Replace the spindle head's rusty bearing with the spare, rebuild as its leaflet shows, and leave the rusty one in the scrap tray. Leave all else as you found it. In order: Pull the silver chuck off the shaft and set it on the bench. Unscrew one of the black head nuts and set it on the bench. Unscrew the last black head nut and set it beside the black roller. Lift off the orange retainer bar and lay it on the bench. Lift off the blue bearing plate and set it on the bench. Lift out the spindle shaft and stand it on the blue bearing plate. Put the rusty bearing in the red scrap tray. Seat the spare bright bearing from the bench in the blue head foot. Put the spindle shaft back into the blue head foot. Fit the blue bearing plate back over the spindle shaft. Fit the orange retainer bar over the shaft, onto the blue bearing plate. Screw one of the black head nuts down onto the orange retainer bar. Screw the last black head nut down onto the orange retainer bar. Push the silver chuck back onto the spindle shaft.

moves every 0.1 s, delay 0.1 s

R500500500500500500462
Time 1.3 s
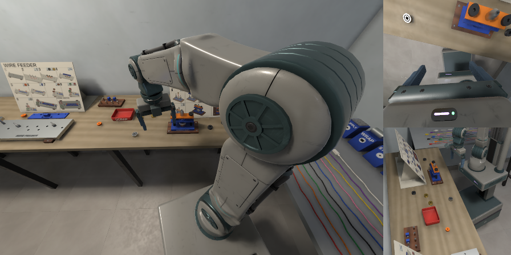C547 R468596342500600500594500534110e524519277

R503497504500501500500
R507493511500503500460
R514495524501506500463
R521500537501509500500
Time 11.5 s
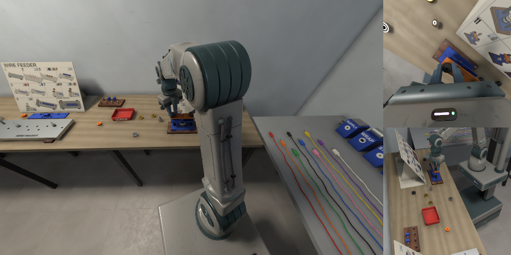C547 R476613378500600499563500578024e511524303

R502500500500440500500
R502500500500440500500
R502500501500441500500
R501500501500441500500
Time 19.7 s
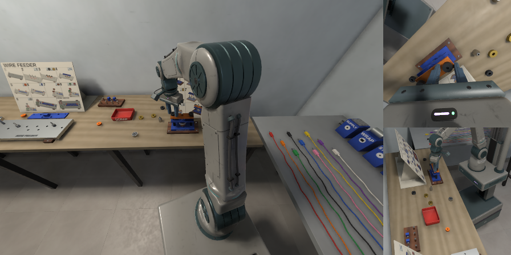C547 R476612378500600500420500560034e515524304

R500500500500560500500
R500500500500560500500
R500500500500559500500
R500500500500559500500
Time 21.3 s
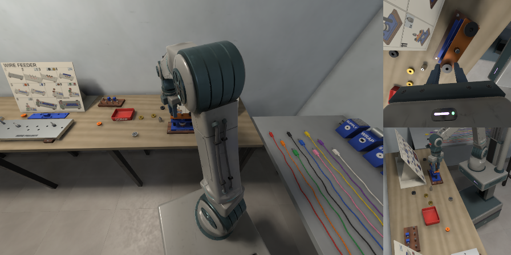C547 R476612378500600500548500412034e508525301

R500500500500559500500
R500500500500559500500
R500500500500559500500
R500499500500555500466e492501496
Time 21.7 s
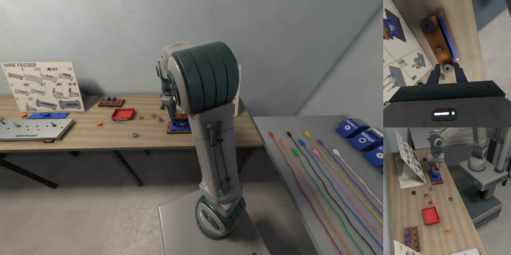C547 R476612378500600499462500407034e506525300

R500499500500534500500
R500500501501507500500
R501500501501476500500
R501500501500452500500
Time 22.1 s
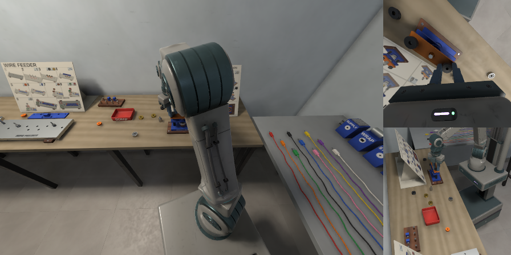C547 R476612378500600499433500426024e504525299

R500500501500442500500
R500500501500440500500
R500500501500440500500
R500499501500440500500
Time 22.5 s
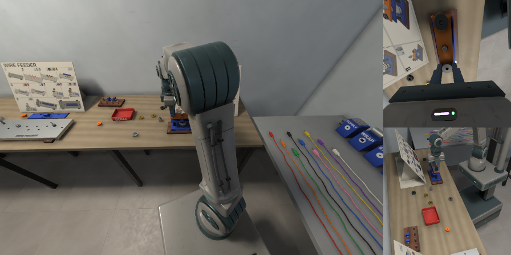C547 R476612378500600499512499401024e506525300

R500499500500441500500
R500499500500441500500
R501499500500440500500
R501499500500440500500
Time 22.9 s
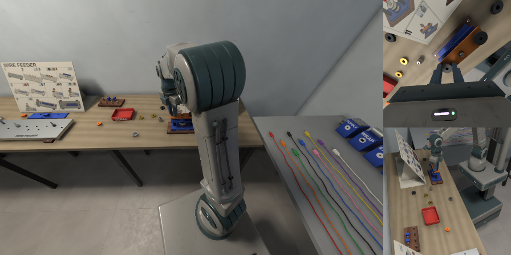C547 R476612378500600499585499447024e508525301

R501499500500441500500
R501499500500441500500
R501499500500440500500
R501499500500440500500
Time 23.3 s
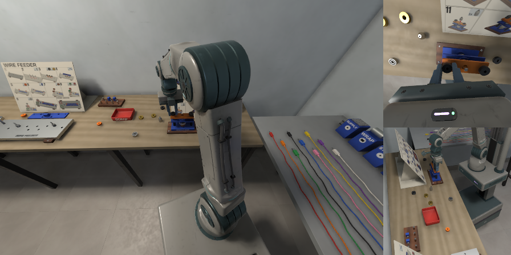C547 R476612378500600500595500532024e510524302

R501499500500441500500
R502499500500441500500
R502499500500440500500
R502499500500440500500
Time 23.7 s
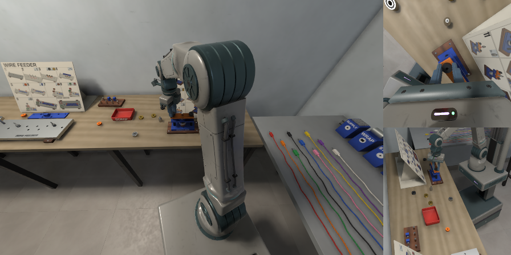C547 R476612378500600499534500594024e512524303

R502499500500441500500
R502499500500441500500
R502499501500441500500
R502499501500441500500
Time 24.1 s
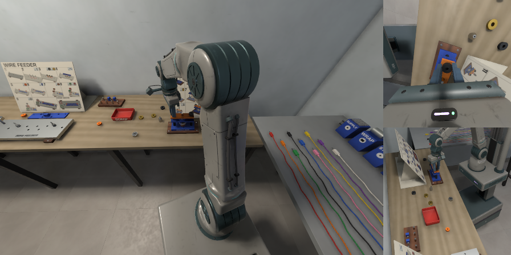C547 R476612378500600499449501586024e514524304

R502499501501440500500
R502499501501444500500
R501499501500465500500
hold
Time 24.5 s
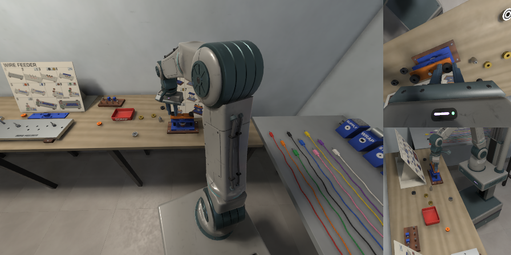C547 R476612378500600499402500520024e516524305

hold
hold
R500500500500500500500
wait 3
R501500501500502500510
R502500501501506500500
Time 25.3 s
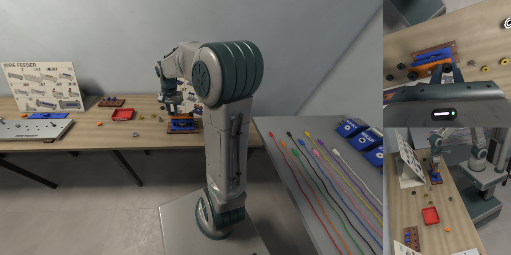C547 R476612378500600499401500516024e516524305

R501500501501526500500
R500499500500548500500
R500500500500558500500
R500500500500559500500
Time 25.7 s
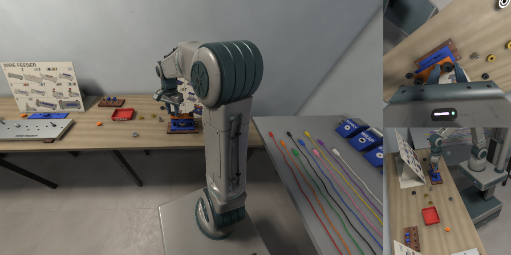C547 R476612378500600500414500552034e515524304

R500500500500559500500
R500500500500559500500
R500500500500560500500
R500500500500560500500
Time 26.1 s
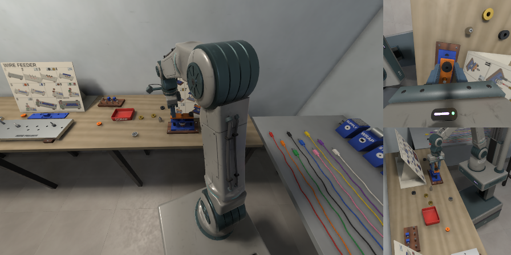C547 R476612378500600500486500599034e513524303

R500500500500559500500
R500500500500559500500
R500500500500559501500
R500500500500560501500
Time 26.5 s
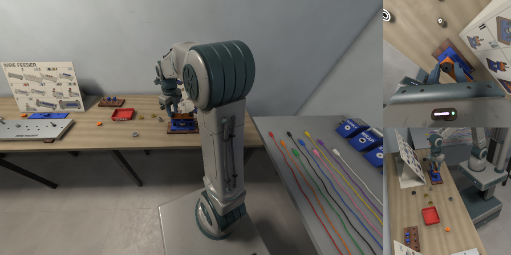C547 R476612378501600500568500573034e512524303

R500499500500560500500
R500499500500559500500
R500500500500559500500
R500500500500559500500
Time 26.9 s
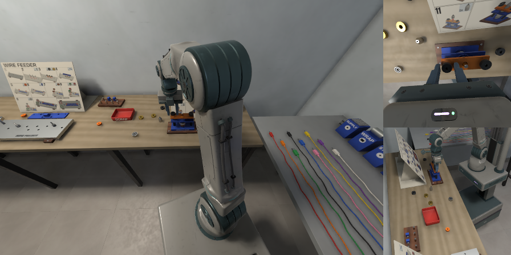C547 R476612378500600500600500493034e510524302

R500500500500560500500
R500500500500560500500
R500500500500559500500
R500500500500559500500
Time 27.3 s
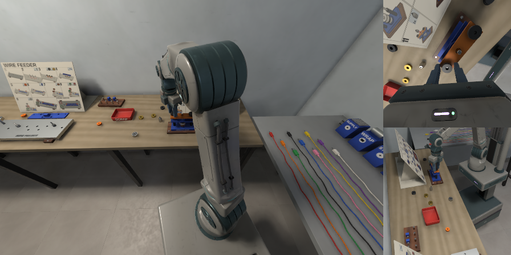C547 R476612378500600500557499418034e508524301

R500500500500559501500
R500500500500559500500
R500500500500560500500
R500500500500556500466
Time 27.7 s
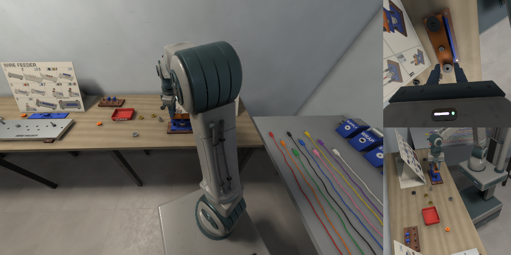C547 R476612378500600499473499404034e506525300

R501500500500534500500
R501500501501506500500
R501500501500476500500
R501500501500452500500
